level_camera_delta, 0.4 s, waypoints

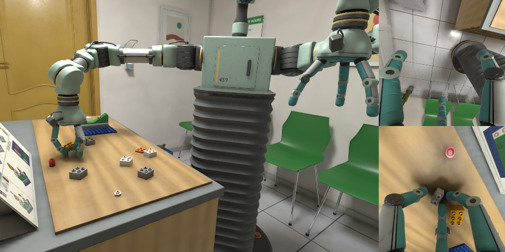R -373 269 692, 0 100 0, -85 0 53, 36, tips 0 -41 147, 16 9 147, -16 10 146. L 319 49 486, 0 100 0, -98 0 22, 142, tips 0 82 147, 71 -41 147, -71 -41 147. Base. Camera 298, 1 23 97, 100 -6 0

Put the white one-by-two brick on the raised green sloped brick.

R500505499500500500486t500508500i492495500m506496500 L500500500500500500500 B500500501
